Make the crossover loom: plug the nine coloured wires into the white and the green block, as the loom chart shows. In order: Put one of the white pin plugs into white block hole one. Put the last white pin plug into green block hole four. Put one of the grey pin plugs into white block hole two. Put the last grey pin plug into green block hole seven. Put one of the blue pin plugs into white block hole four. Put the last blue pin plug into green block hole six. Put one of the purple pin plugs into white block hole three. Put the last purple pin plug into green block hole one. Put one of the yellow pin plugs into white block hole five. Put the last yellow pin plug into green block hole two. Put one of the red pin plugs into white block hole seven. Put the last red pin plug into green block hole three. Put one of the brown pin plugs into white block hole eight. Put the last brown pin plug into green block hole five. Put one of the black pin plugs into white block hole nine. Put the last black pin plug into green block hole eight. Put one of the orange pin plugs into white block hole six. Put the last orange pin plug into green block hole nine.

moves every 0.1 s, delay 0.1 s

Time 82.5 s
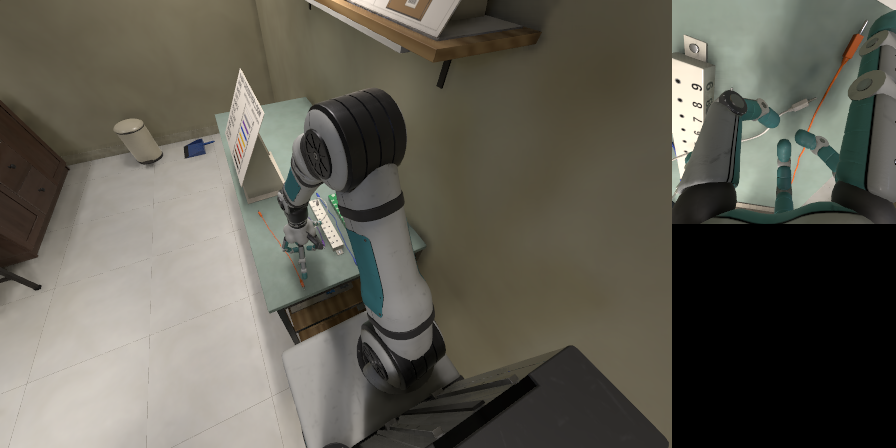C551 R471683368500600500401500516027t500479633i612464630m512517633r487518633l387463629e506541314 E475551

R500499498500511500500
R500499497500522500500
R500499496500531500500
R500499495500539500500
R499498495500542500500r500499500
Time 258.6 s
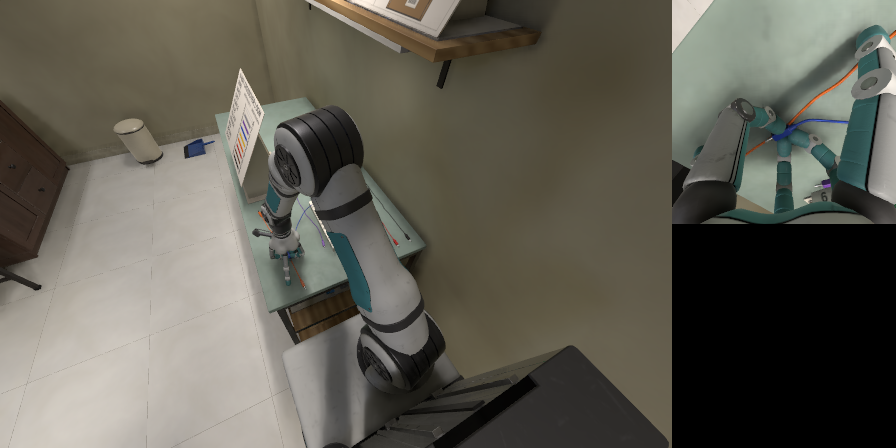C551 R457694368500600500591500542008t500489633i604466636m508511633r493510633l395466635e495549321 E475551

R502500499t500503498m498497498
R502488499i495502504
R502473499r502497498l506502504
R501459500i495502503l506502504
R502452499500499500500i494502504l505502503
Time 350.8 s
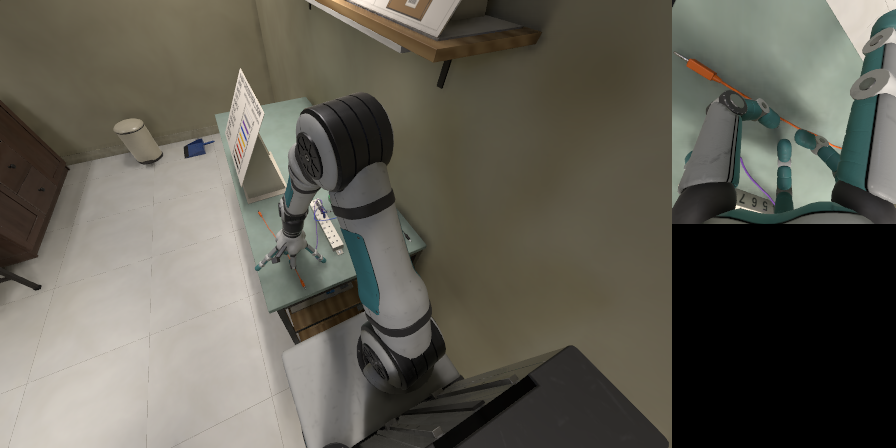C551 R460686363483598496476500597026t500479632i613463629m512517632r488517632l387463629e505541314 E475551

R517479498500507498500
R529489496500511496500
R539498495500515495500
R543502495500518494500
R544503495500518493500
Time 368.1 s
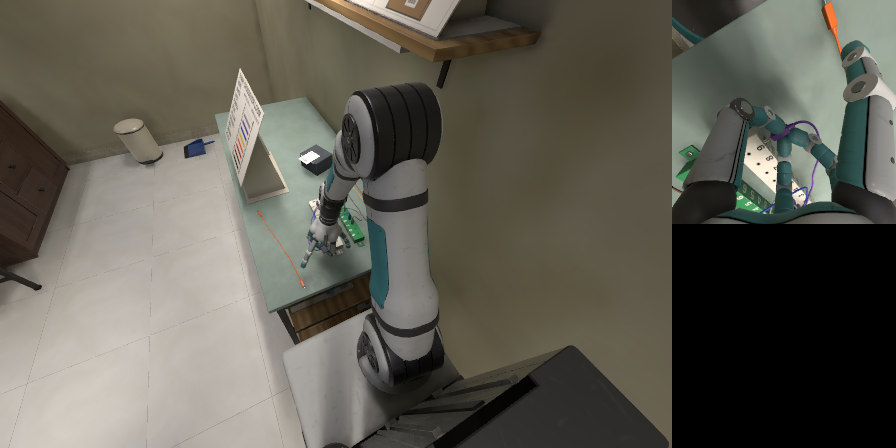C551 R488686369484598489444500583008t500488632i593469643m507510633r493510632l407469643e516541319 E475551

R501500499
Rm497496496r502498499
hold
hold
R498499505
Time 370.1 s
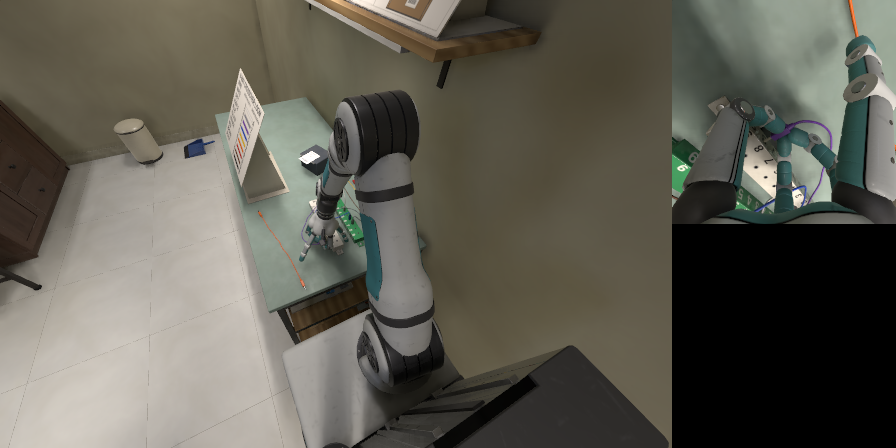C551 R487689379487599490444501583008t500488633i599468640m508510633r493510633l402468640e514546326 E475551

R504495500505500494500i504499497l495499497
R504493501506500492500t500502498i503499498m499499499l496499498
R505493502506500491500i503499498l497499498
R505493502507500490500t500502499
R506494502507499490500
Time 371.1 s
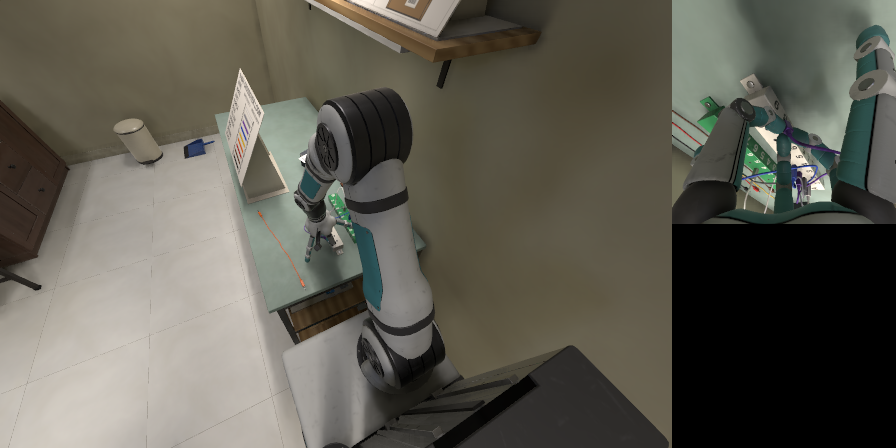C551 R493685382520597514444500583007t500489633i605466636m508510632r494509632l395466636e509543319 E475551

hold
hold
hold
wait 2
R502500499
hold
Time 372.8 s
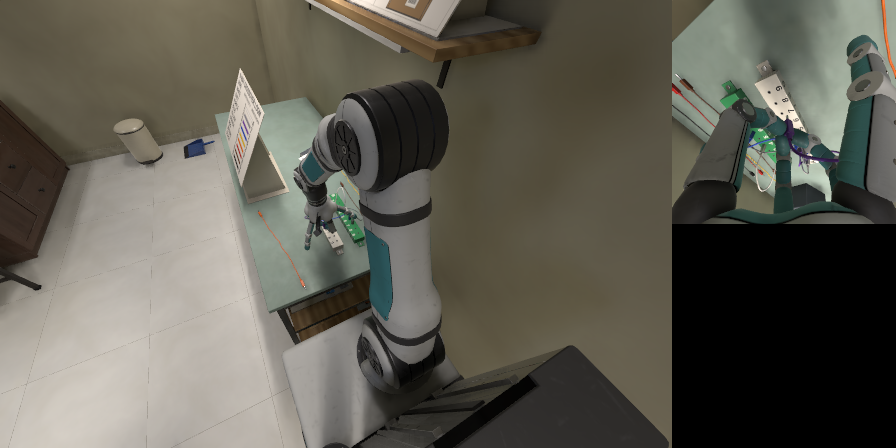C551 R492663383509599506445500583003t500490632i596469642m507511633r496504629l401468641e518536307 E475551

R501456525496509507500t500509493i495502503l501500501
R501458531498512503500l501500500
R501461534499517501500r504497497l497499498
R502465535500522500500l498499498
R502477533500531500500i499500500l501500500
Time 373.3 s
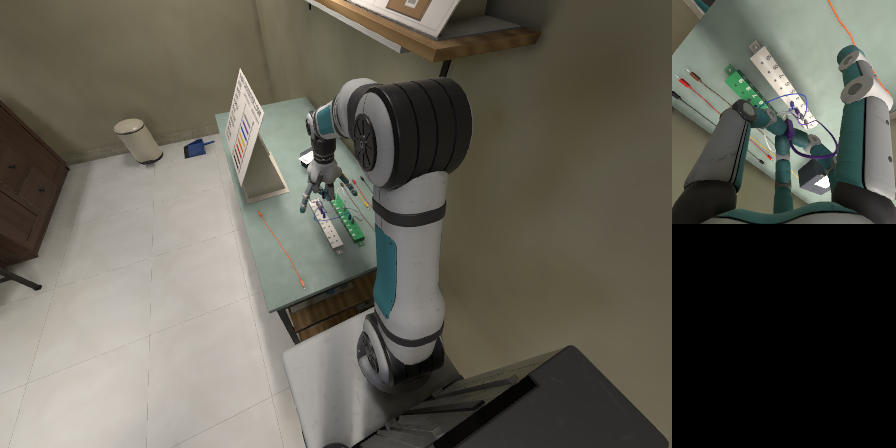C551 R492640399500600500467500594002t500491633i590471645m506511634r495504630l403468642e520537311 E475551

R503489530500540500500l501501501
R504497527500543500500l503501502
R505500525501544500500
R505501524501544500500l500500499
R505502525500543500500l500500499
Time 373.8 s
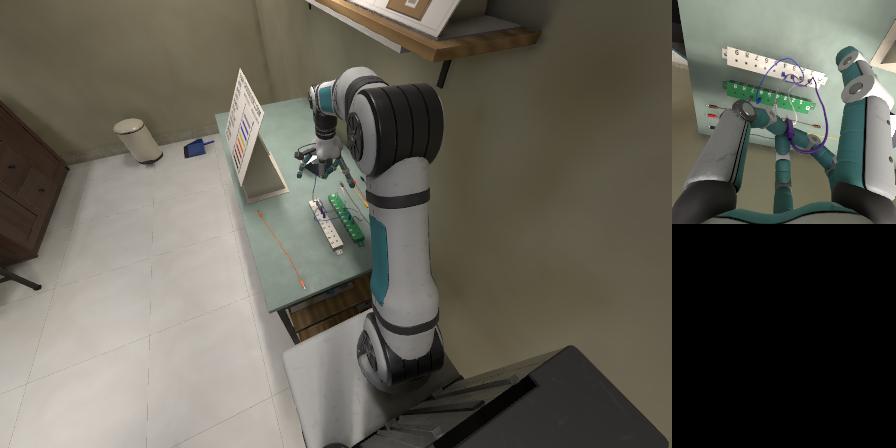C551 R493636415500600500542500591002t500490633i589471645m506511634r495504630l406469643e518543323 E475551

R507510525500541500500l501500500
R511520525501536501500l504502502
R515528522502527502500l505502502
R516533517502518502500
R514536513501512501500
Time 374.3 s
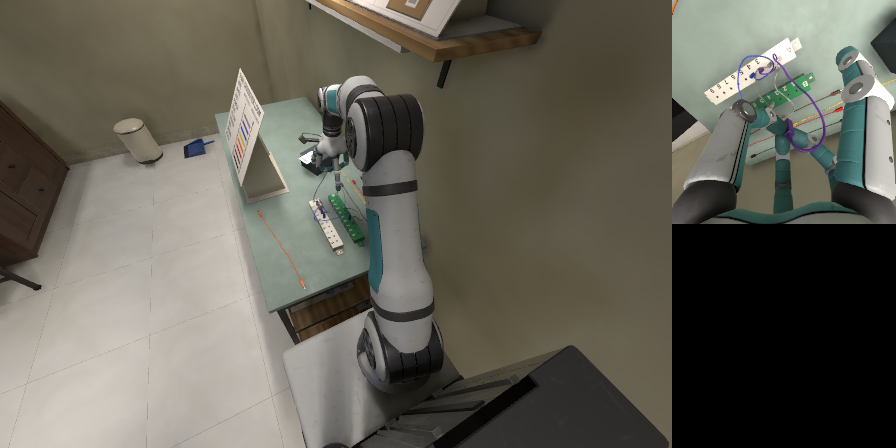C551 R498646429498600501589502546002t500490633i589471645m506511634r495504630l410471645e519552334 E475551

R511535510501508501500
R507533506501505501500t500508493m495491493r503498497
R505532503501503500500t500509493m494490493r504497497
R502532501t500508493m495491493r503498497
R501531499t500507494m496492494r503499498
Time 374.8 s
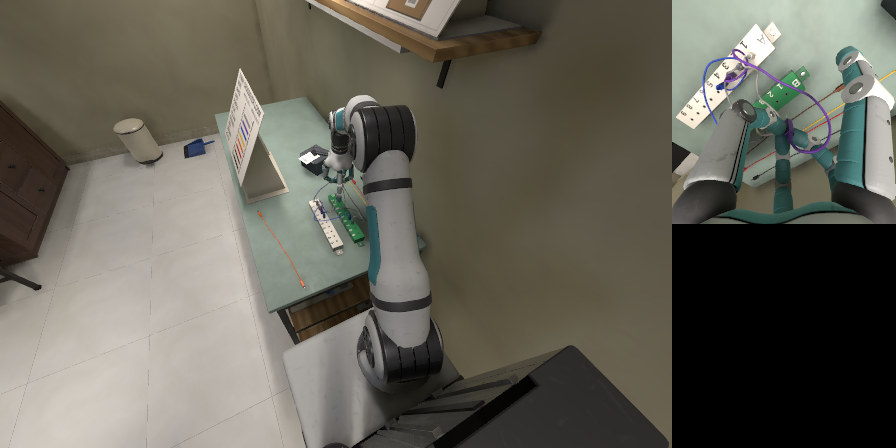C551 R503666433497600502594502534002t500490633i589471645m506511634r495504630l411471645e519559342 E475551

R500525499
R501519499
R501510499
hold
R500499499
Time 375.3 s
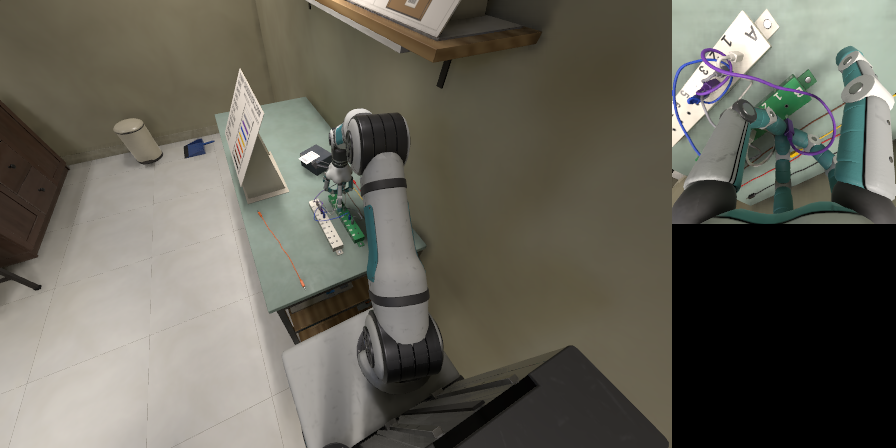C551 R503677433497600502594502535002t500490633i589471645m506511634r495504630l411471645e519563345 E475551

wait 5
R500498500
hold
hold
hold
R496505499501500497500
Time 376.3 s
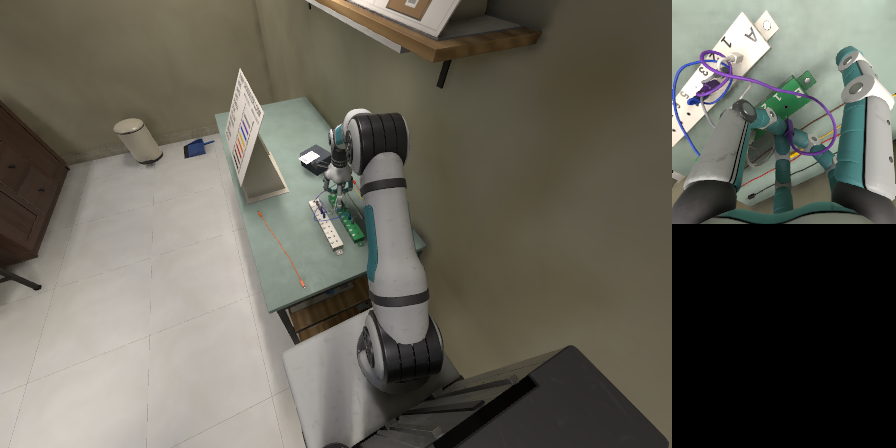C551 R502676433497600502594502535002t500490633i589471645m506511634r495504630l411471645e519563345 E475551

R494512500502500494500
R497512500502500495500
R501507499
R504504498
R504503498
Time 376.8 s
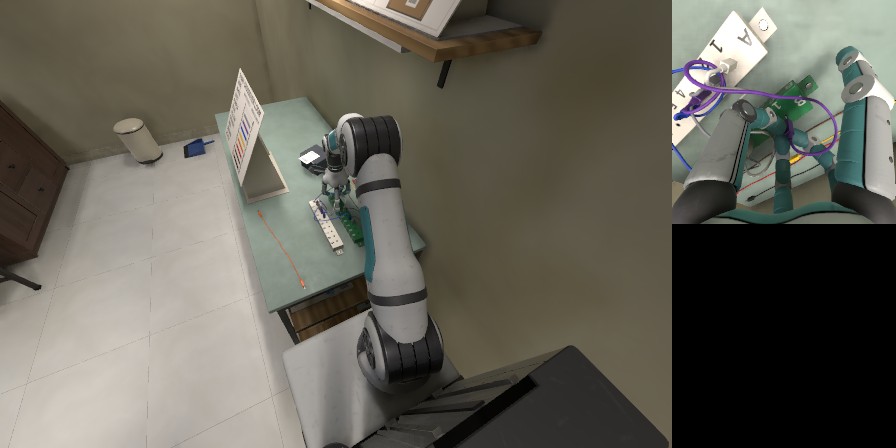C551 R501681434504600504594495534002t500490633i589471645m506511634r495504630l411471645e516565346 E475551

R503503499
R501504499
R500505499
R500506499
Rt500508494m495491493r503498498
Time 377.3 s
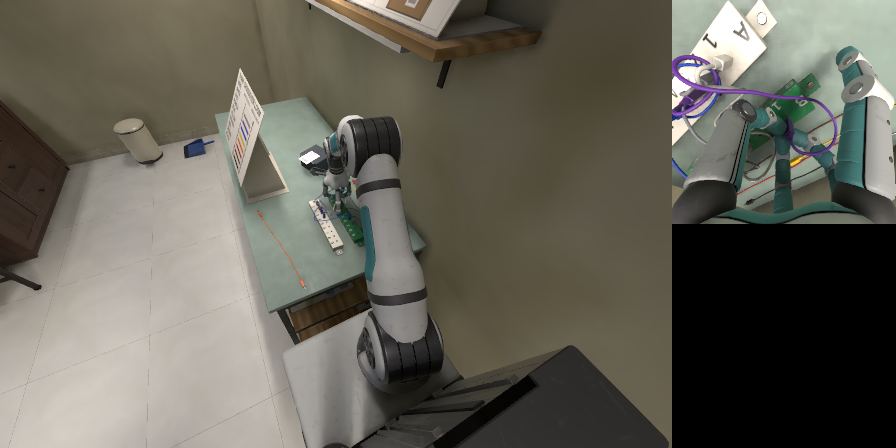C551 R502684434503600504594495534002t500491632i589471645m506511634r495504630l411471645e516566347 E475551

Rt500508494m495490493
Rt500509493m495489492r504497497
R501501499
hold
hold
R501503499
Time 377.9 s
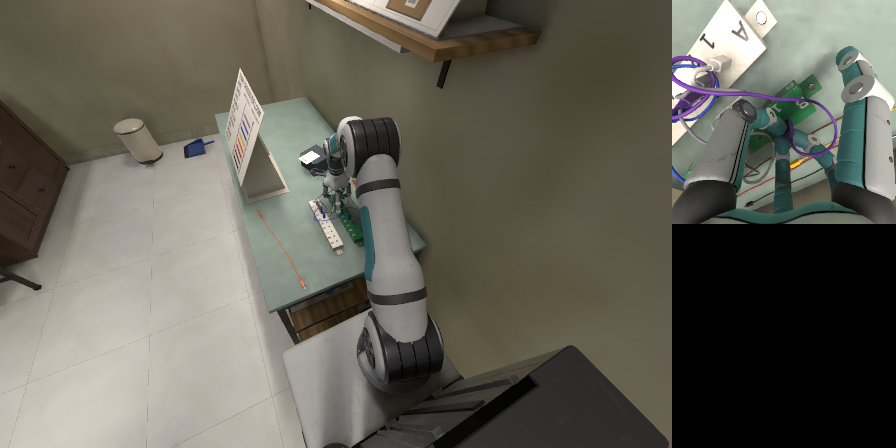C551 R502684434503600504594495534002t500491632i589471645m506511634r495504630l411471645e516566347 E475551

R501504499
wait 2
Rt500508494i502499499m496490493r504498497l498499499
Rt500502497i510497495m499495496r500503500l490497495
R501503499t500495500i520494488m503500498r496508502l482494490
Rt500492501m504502499r495510503
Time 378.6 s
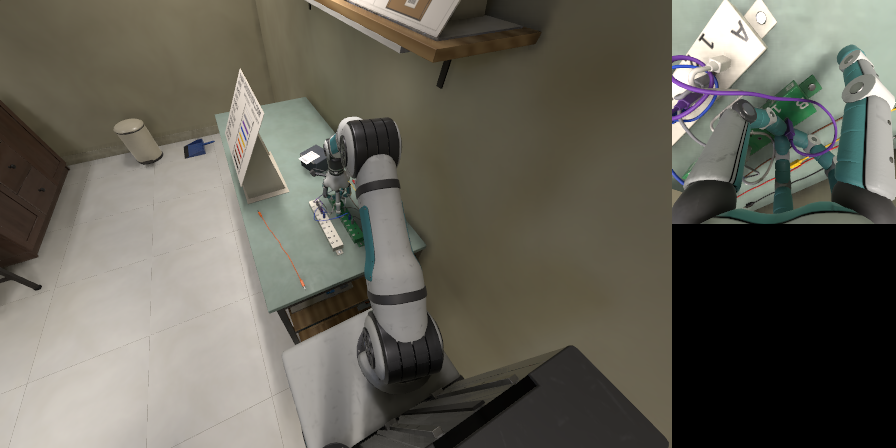C551 R502685434503600504594495535003t500490632i595469642m506511633r495504629l405469642e516566348 E475551

Rt500492502i512496491m505503501r495508503l488496491
Rt500496501i507498494m503503501
Rt500499500i504498496m501501500l496499496
Rl497499496
R500495500l497499497
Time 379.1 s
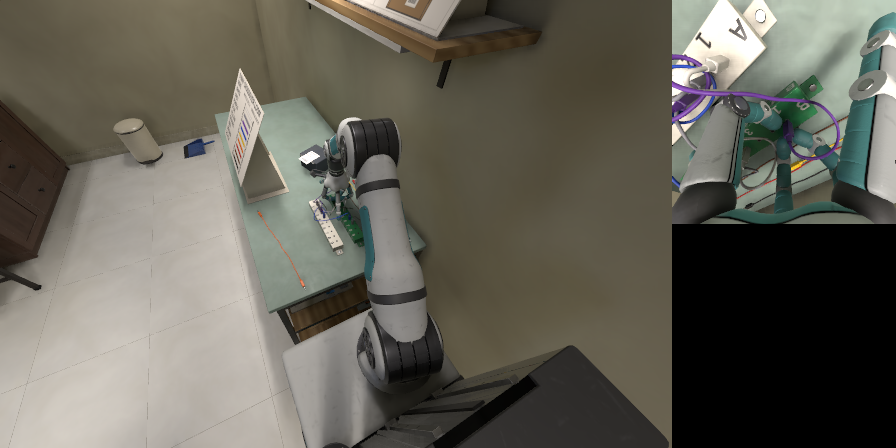C551 R502686433503600504594495534018t500482633i612464630m510514633r490514633l391465632e516566347 E475551

R500488502498500501500l498499498
R500484503497500502500
R500484503497500503500l496499496
R500488501l496499496
R500494500
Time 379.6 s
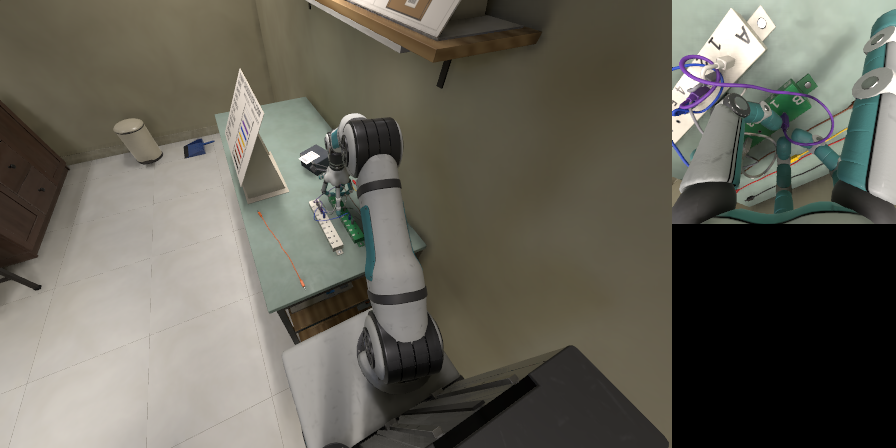C551 R502679435500600500594499535018t500482633i613463629m510514632r490514633l391465633e517566347 E475551

Rl498499498
hold
Rt500504500m498497500r502497500l496499497
Rt500505500m497496500r503496500l496499496
Rt500505500m497496500r503496500
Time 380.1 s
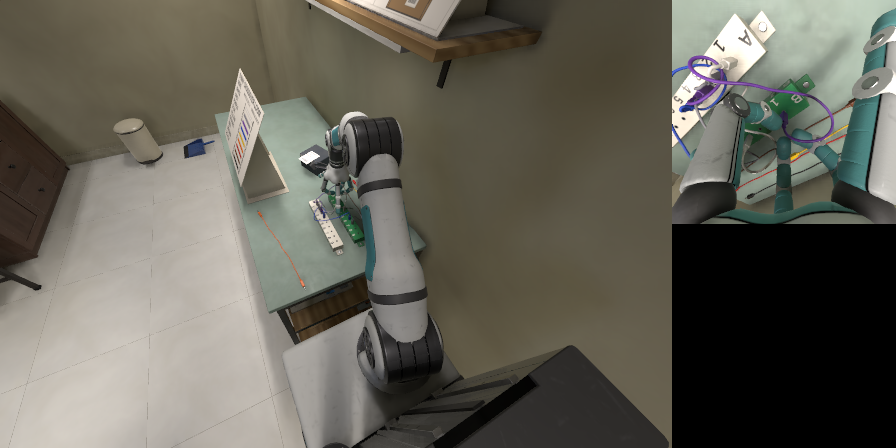C551 R502679435500600500594500535015t500485633i613463629m509512633r491513633l389464631e517566347 E475551

Rt500505500m497496500r503496500
Rt500505500m497496500r503496500
Rt500505500m497496500r504495500
Rt500505499m496495500r504495500
Rt500505499m495495501r505494500
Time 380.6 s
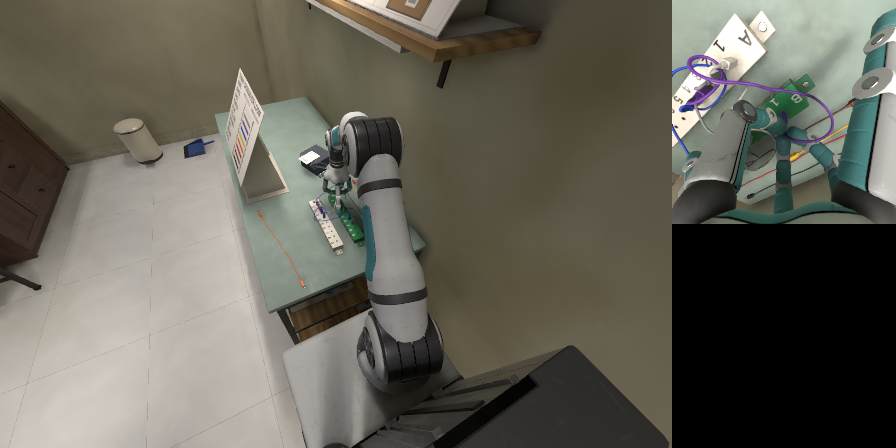C551 R502679435500600500594500535002t500492633i613463629m507507634r494507634l387464629e517566347 E475551

Rt500506500m494494500r506494499
Rt500501499m494494498r503498498
R501500499t500504496m495496496r505497497l501500501
Rt500505495i497501502r505496496l504501504
Ri496502504m495496496l505501505
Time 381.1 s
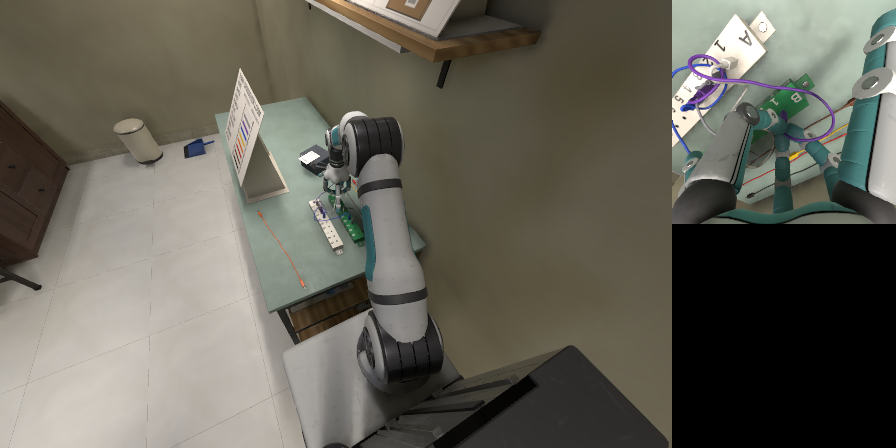C551 R502678435500600500594500535000t500492635i612463630m506504637r494504636l387464629e517566347 E475551

Ri494502505l506502505
Ri494502505l503501503
Ri496501503l502501502
Ri496501503l503501502
R500502499t500510492m492492493r508493493l501500500
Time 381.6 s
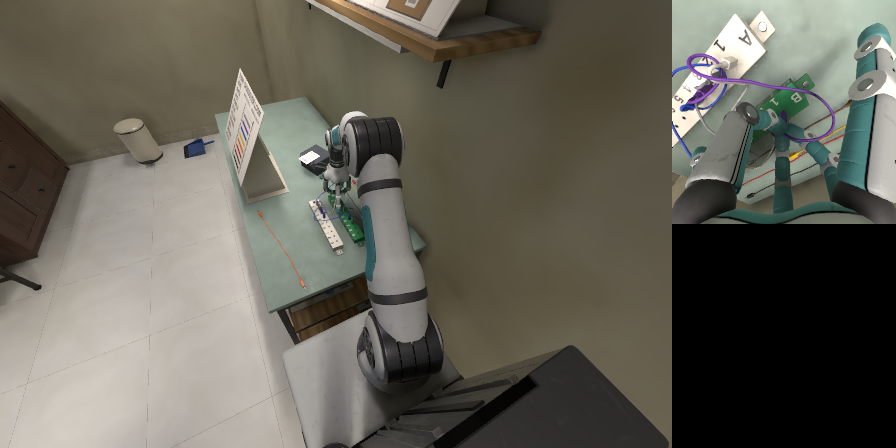C551 R502678435500600500594500535000t500492635i605466636m506504637r494504636l394466635e517566347 E475551

R500505499t500516486i497501502m488487487r512488487l501500501
R501507499t500521479i496502503m485482480r515483481l505502504
R501509499t500520481i494502504m486484482r514484482
R501511499i494502504
R500512498t500520481i494502503m485484481r515484482l503501502
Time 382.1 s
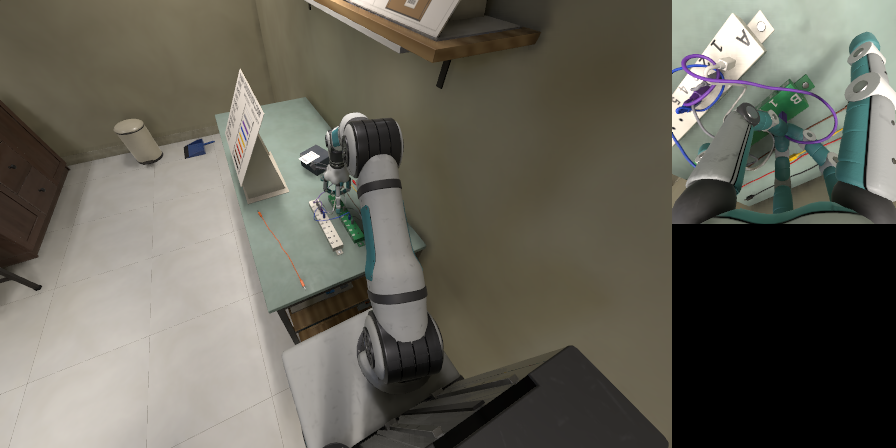C551 R502680435500600501594500535000t500494633i598468641m505503636r495503635l400468640e517567348 E475551

R500510498i495501503l503501502
Ri495501502l503501502
Ri495501502l503501502
Rt500520481
Ri498501501
hold
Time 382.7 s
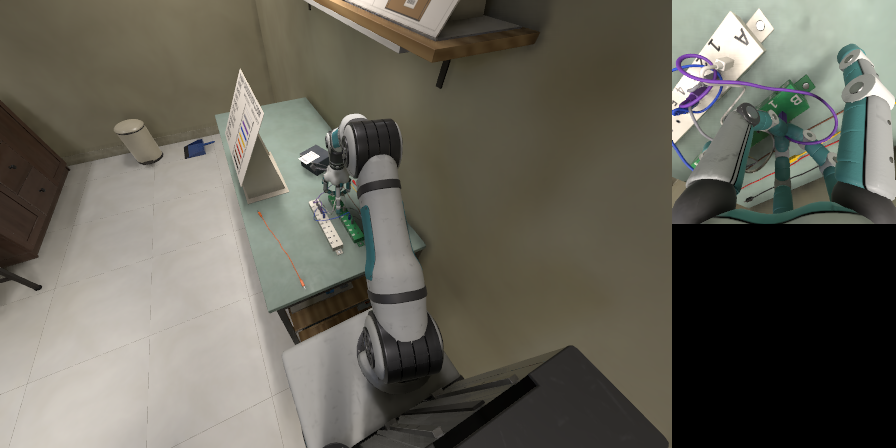C551 R501680436500600501594499535000t500494633i589471645m505503635r495503635l404469642e517567349 E475551

hold
R500507498t500516485i502500499m488487485r513487486l499499499
R500504498t500498501i511497494m500503500r501503501l492497494
R500501498t500477511i516495490m512521509r485524510l487496490
R500499498t500468513i518494488m517528511r480531512
R501498499t500463512i514495489m520531509r479532509l490497492
R501495499t500480504i508497494m513518504r489516503
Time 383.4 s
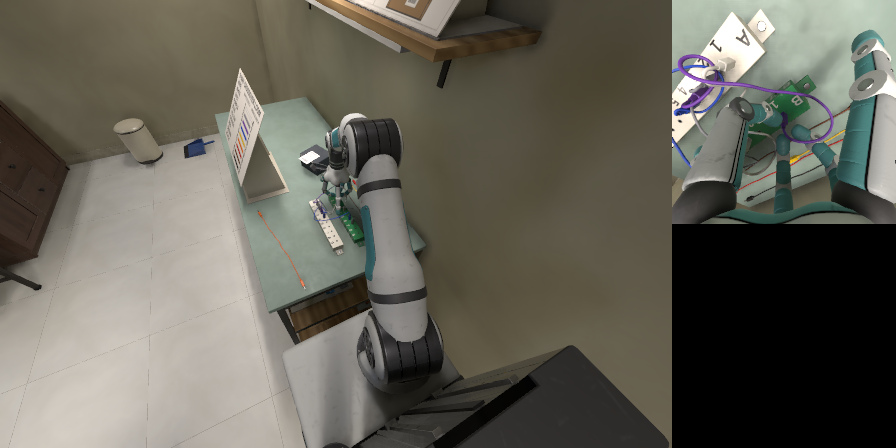C551 R502681435500600500594500535046t500469644i607465634m517524645r480526645l392465634e517567348 E475551

R501494499t500492501i504499496m506508501
R500495499t500499500
R500496499t500499500i501500499
R501496499
R501496499
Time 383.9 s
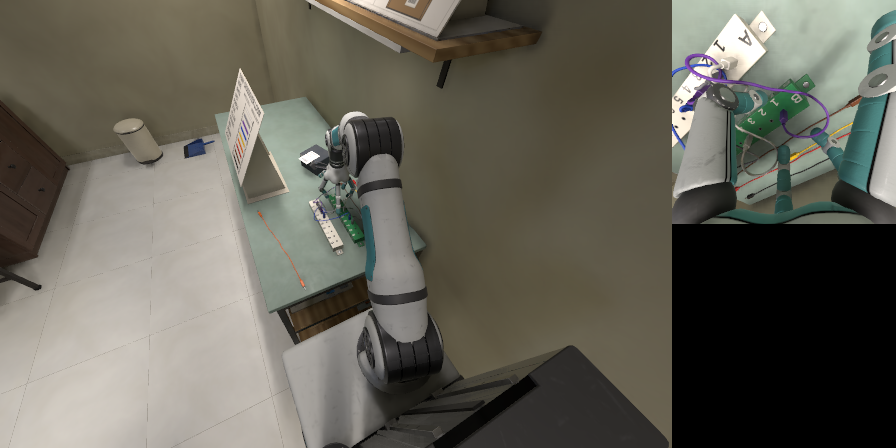C551 R502678435500600500594500535073t500456647i613464629m526536647r473537647l387464629e517566347 E475551

R501496499
R500496500
R500496500
R500494501502500501500
R499492503505500502500
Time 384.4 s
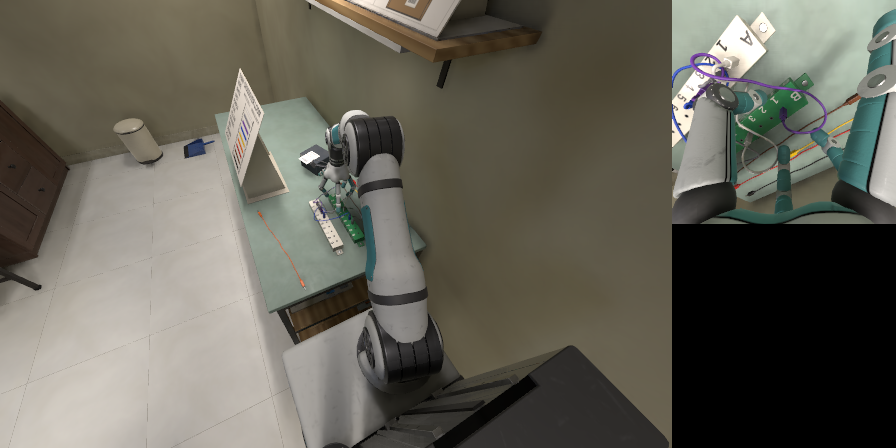C551 R502677435500600501594500535073t500455647i613463629m526536647r473537647l387464629e518564346 E475551

R498491505508500503500
R498490508511500504500
R498488509513500505500
R497488509513500505500
R497488509512500505500
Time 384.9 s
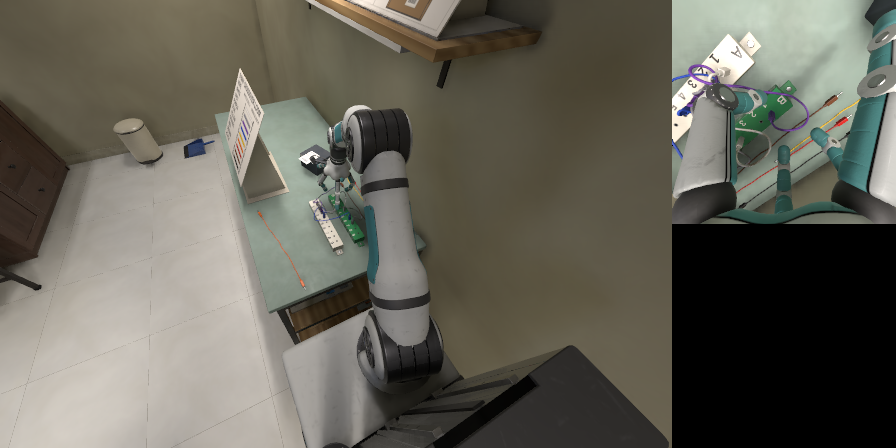C551 R500671440493598519594500535074t500455647i613463629m526536647r473537647l387464629e519557340 E475551

R497489509512500505500
R497488508512500504500
R498485507510500503500
R499479504506500502500
R500474501
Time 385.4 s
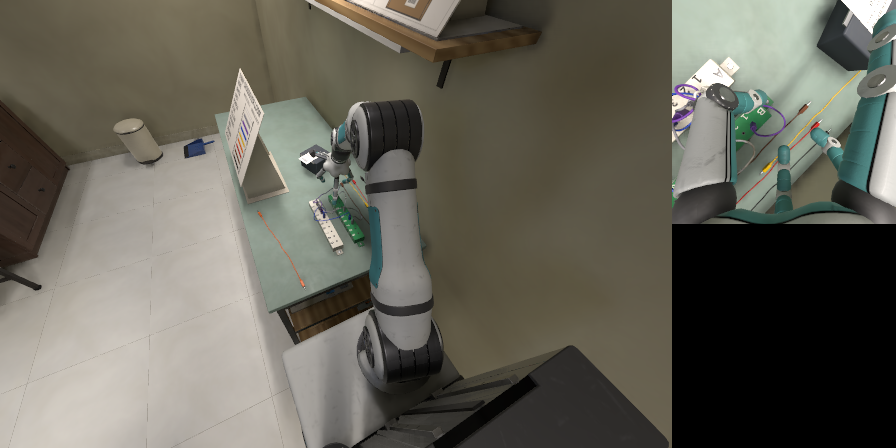C551 R498664445486591539594500535074t500455647i613463629m526536647r473537647l387464629e521552335 E475551

R500471499
R500472499
R500475500
R501480500
R501489499
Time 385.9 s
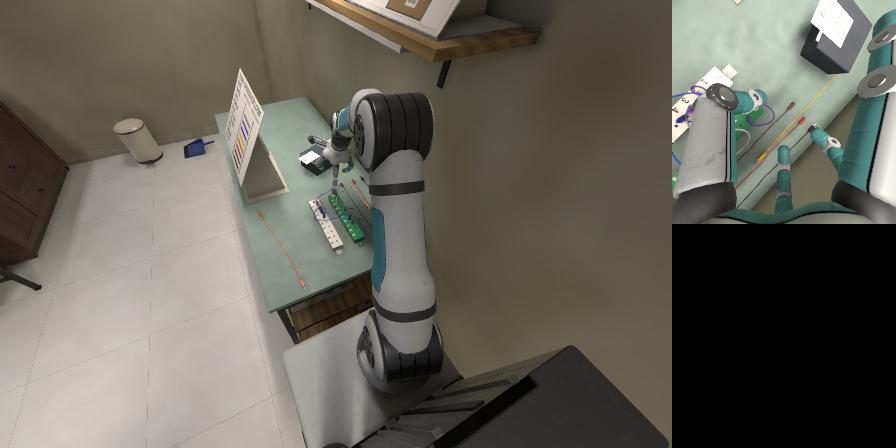C551 R498650446486591540594500535074t500455647i613463629m526536647r473537647l387464629e521548330 E475551

hold
hold
R511502495497500499500t500502499m499498498r501499500
R523505489494499498500t500506495m497495494r503496496
R535509484490498497500t500509490m495493490r505493491
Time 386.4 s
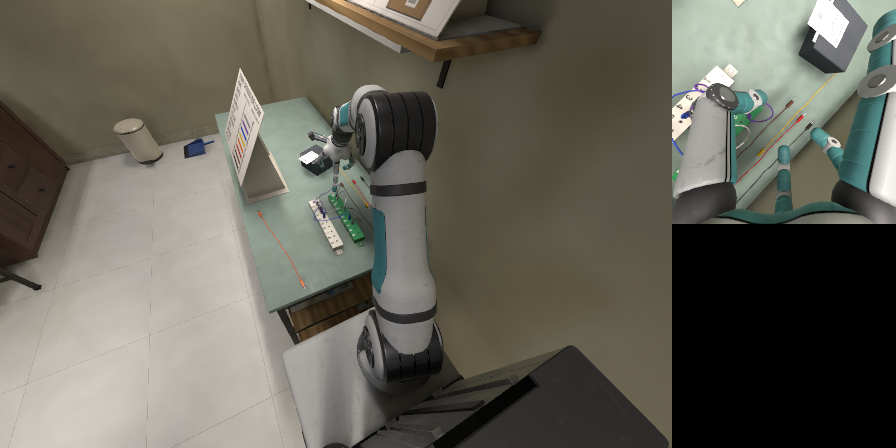C551 R501649444487592536594500535071t500457646i613463629m525535646r474536646l387464629e523547330 E475551

R544512480487498495500t500510488m494492488r506492488
R548514478485497494500t500510491m494492492r506492490
R549515477485497494500t500509496m494492496r506492495
R547517479486498494500m494492499r506492498
R541521481487498494500m497495499r503495499
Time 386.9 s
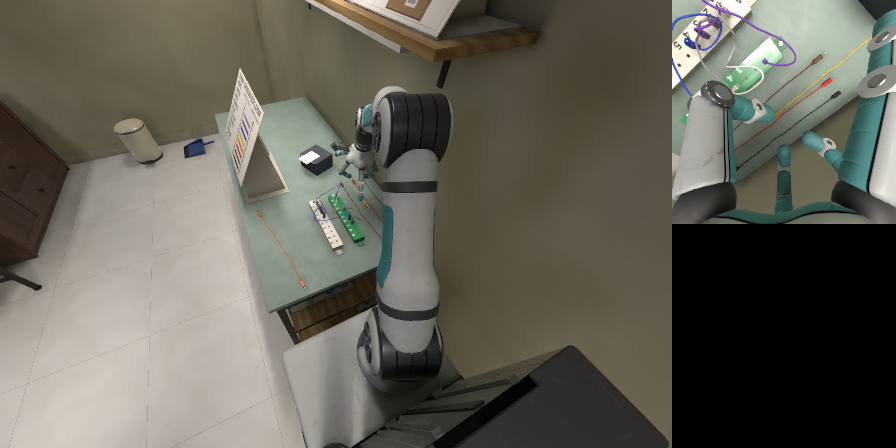C551 R526657432495599512592500539039t500473633i613463629m516522633r483523633l387464629e530550334 E475551

R528528486491499496500t500502500m497496500r503495500
R515532493495499498500t500504500r502497500
R506528496t500504499i499500501m499499499r501499499
R502519498500500499500t500507496i496501503m497496497r503497497l502501502
R500509499t500500499i500500501m499500500r501500500l500500499
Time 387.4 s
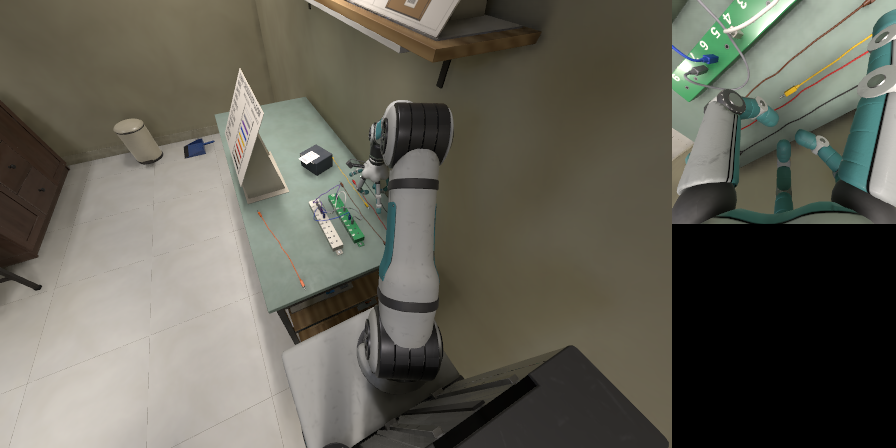C551 R536672427499600500591501541027t500478632i613464629m513517632r487518632l387464629e533556340 E475551

Rt500502499i499500501m498498499r502498499l501500501
R500499499t500499502i502499498m501501501r499500501l499499498
Rm501501501
Rr499501501
hold
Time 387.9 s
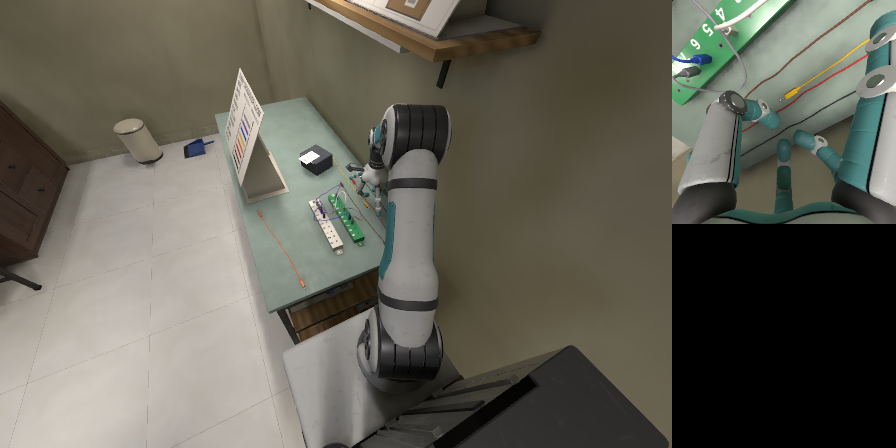C551 R536674427500600500591500541025t500479632i612463629m512516632r488516632l390464632e533557341 E475551

R500501500t500502500m499499500r501499500
R498510502t500501499i500500501
R497520504t500505497i498501502m497496498r503497498l498500498
R496527505500499500500t500500501i500500501m500499500r500501500l496499496
R496528506t500503499i498501502m499498499r501498499l496499497
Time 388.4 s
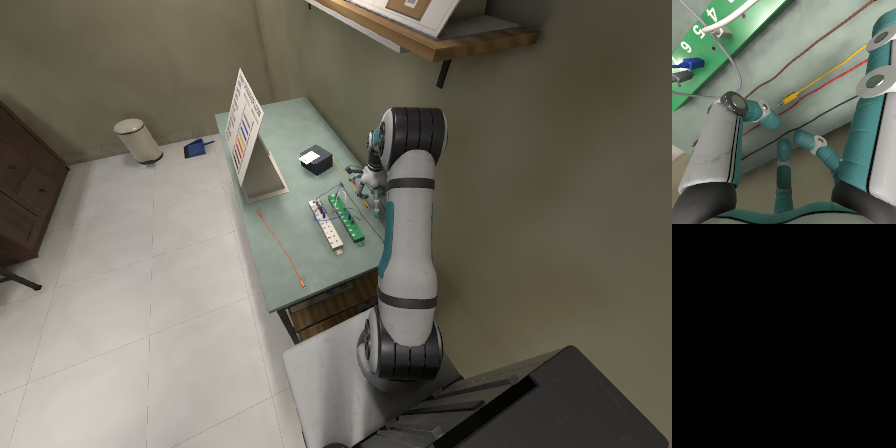C551 R536680429500600500591500541020t500482631i612464630m510515632r489515631l392465634e532562345 E475551

R496523505500499500500t500499501i501500499m501501501r500500501l498499498
R498517502t500499501l496499496
R499514500l497499497
R499512499
R498508499
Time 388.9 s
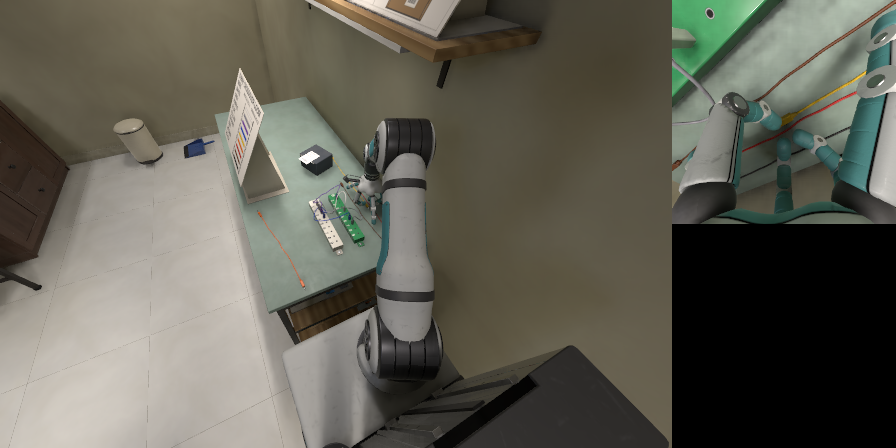C551 R534692430500600499591500542021t500481633i612464629m511515632r489515632l388464630e532568350 E475551

R496504498
R494502496
R493500496
R496499499
R499499502
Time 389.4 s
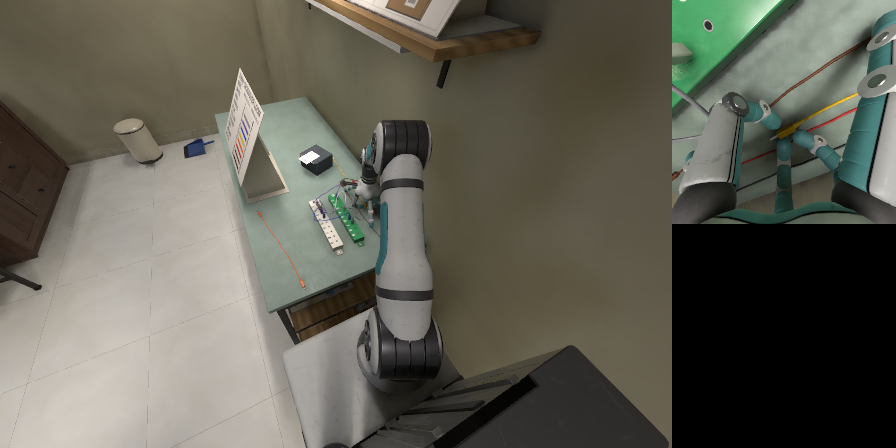C551 R531694430500600500591500542021t500481633i613464629m511515632r489515632l388463629e531568350 E475551

hold
R500500500
hold
hold
hold
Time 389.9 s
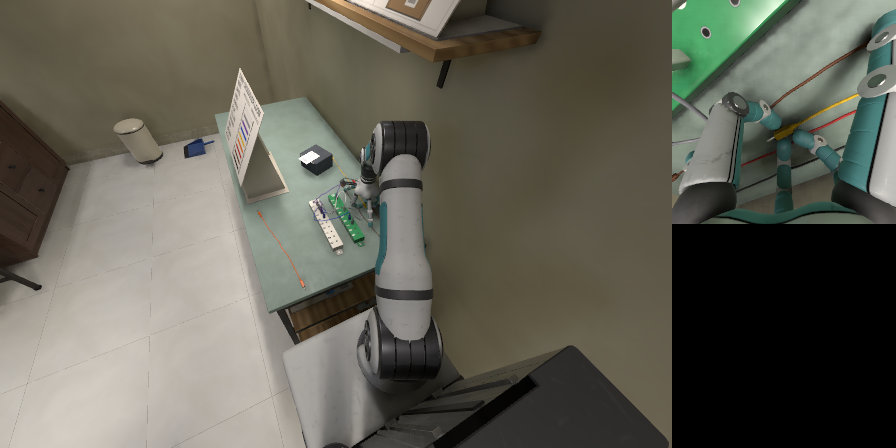C551 R531694430500600500591500542021t500481633i613464629m511515632r489515632l388463629e531569350 E475551

R501501500500501500500
R501503501t500502500m499499500r501499500
R501502500500501500500t500505500m497496500r503496500
Rt500505500
Rt500505500m497496500r503496500
Rt500505500m497496500r503496500
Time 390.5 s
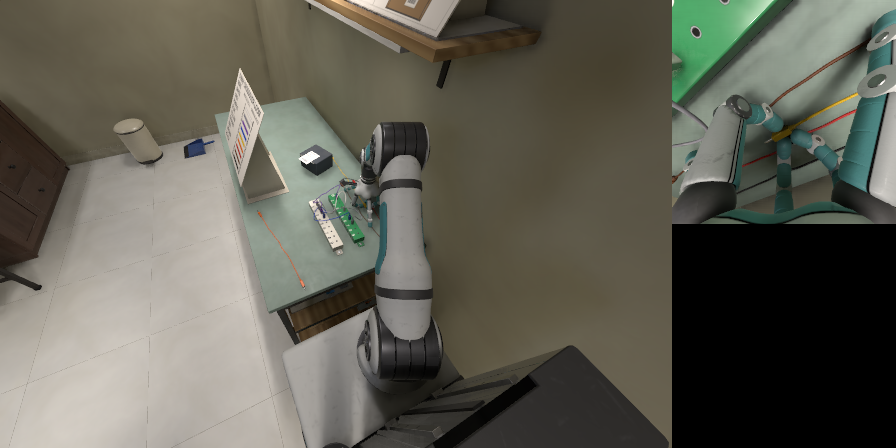C551 R531695431500600500591500541013t500486632i613464629m509512632r491512632l388463629e531569351 E475551

Rt500505500m497496500r503496500
Rt500501499m499499499r500499499
Rt500504497i497501503m498497497r502497497l503501503
Ri495501504l506502505
Ri494502505l506502505
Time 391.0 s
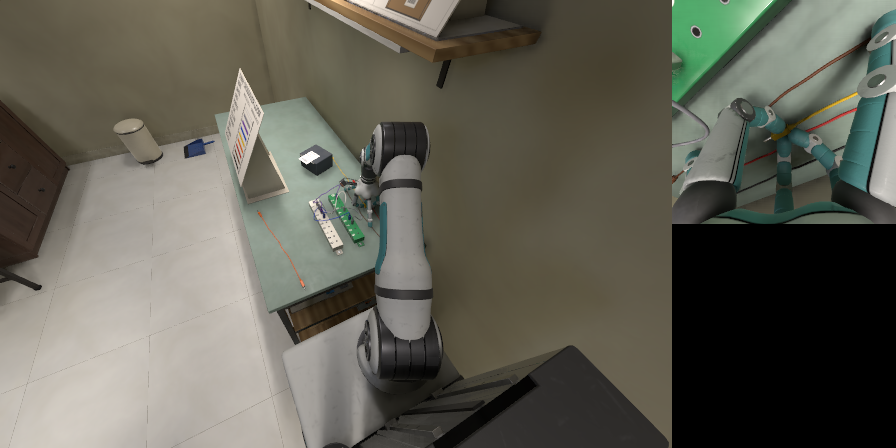C551 R531695431500600500591500541008t500489633i612464630m508511633r493510633l389464631e531569351 E475551

Ri494502505l506502505
Ri494502505l506502505
hold
R500501499
Ri494502505
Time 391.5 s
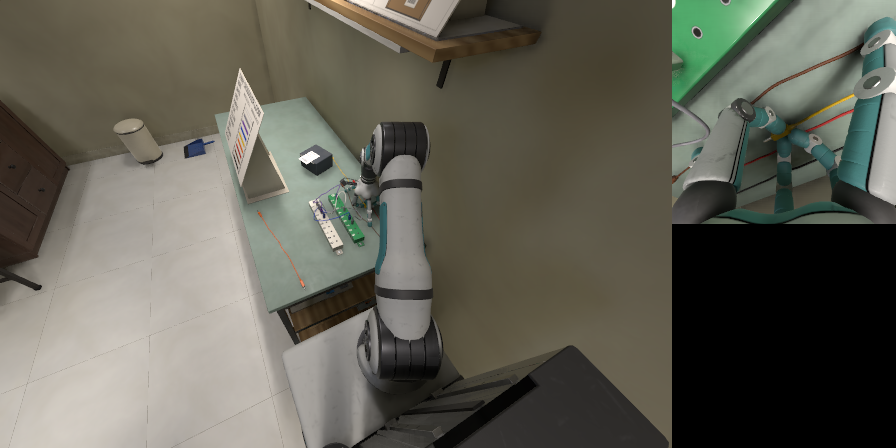C551 R531695431500600500591500541008t500489633i609465633m507511633r493511633l393465634e531569351 E475551

hold
hold
R503490498t500504498i494502505m498496498r502496498l506501504
R506479497l506502505
R509472495501502500500i494502505l506502504
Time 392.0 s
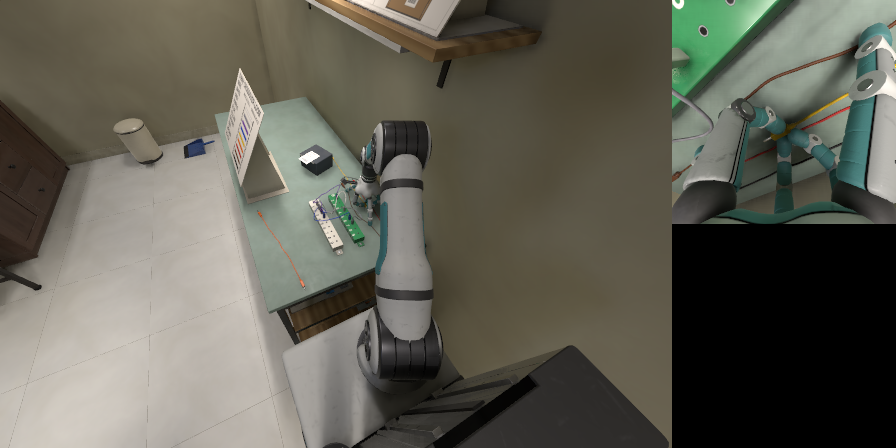C551 R533690430500600500591500541007t500489633i604467637m507510633r493510633l397467638e531567349 E475551

R511471491500505500500t500504497i495501503r502496497
R514477480500512500500i497500502l502500501
R516484469500520500500r502497498l503501501
R517487461500525500500t500503498m498497498l502501501
R517489460500529500500i501500499
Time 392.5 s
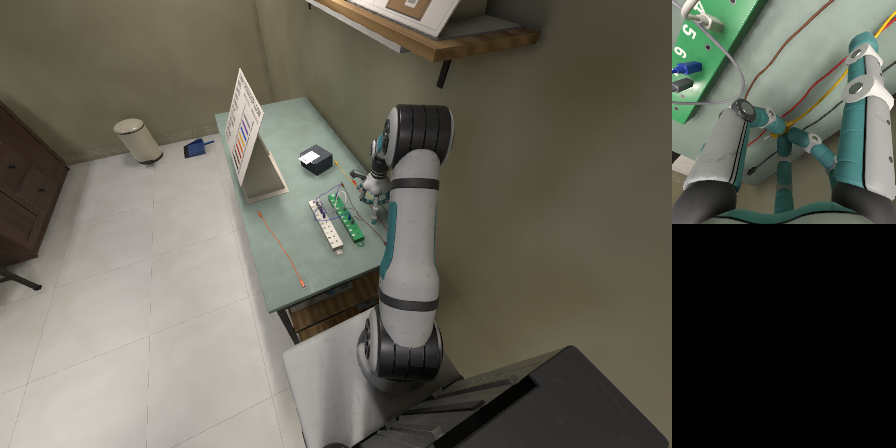C551 R540679418499600501599500513007t500490633i600467640m507510633r493510633l403469641e535554337 E475551

R513492463499534500500t500504497r502496497l501500501
R507495468499539500500i500501500m497497497l502500501
R501498475499542500500i497501502l503501501
R496500480499541499500
R492502483501537498500
